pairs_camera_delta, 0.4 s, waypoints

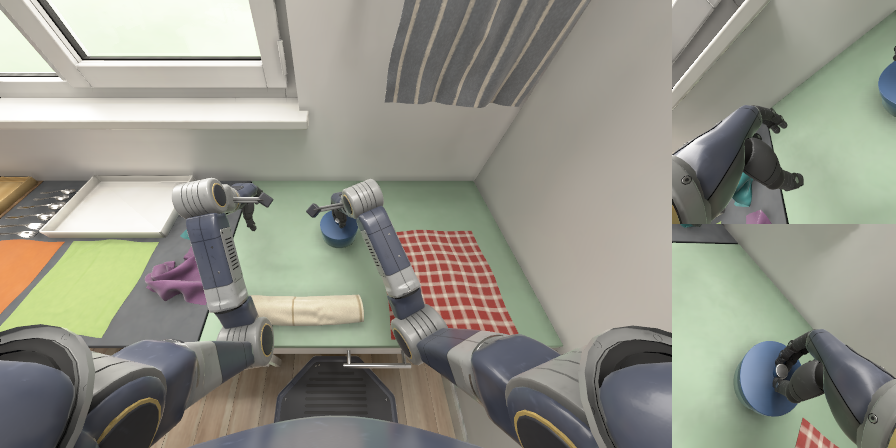R 12 -10 692, 0 61 79, -26 -77 59, 16, tips 15 31 124, 24 63 126, 7 61 125, -11 43 56, -22 42 51. L -228 -31 640, 0 53 85, 0 85 -53, 76, tips 15 -1 124, 24 -92 125, 6 -92 125, -10 -40 66, -21 -39 59. Base. Head 0 53. Camera 1419, 0 -60 -80

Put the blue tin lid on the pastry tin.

R: position x=-1 y=+3 z=+4 grip=-15 thumb thumb_x=+3 thumb_y=+16 thumb_z=-5 index index_x=-2 index_y=-11 index_z=-3 middle middle_x=+0 middle_y=-5 middle_z=-2 ring ring_x=+0 ring_y=+0 ring_z=-1 little little_x=+1 little_y=-1 little_z=+1 | L: position x=+0 y=+0 z=+0 grip=+1 thumb thumb_x=+0 thumb_y=+1 thumb_z=+0 index index_x=+0 index_y=+0 index_z=+0 middle middle_x=+0 middle_y=-1 middle_z=+0 ring ring_x=+0 ring_y=+0 ring_z=+0 little little_x=+0 little_y=+0 little_z=+0 | base forward=+0 left=+0 turn_left=+0.0
